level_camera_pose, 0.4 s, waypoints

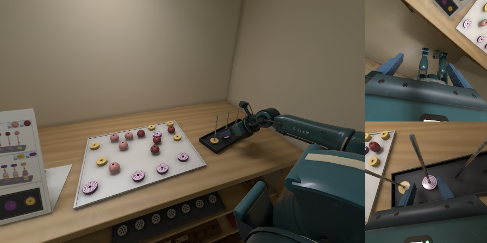R 206 407 576, -43 71 57, 80 0 60, 53. L -364 128 53, 0 100 0, 75 0 66, 110. Base. Head -41 31. Camera 452, 0 51 86, 100 0 0
R552602394457571557580500560053 L409532263500600500575500566110 B500500500 E500500

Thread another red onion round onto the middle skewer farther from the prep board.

R529579372454571554576500565058
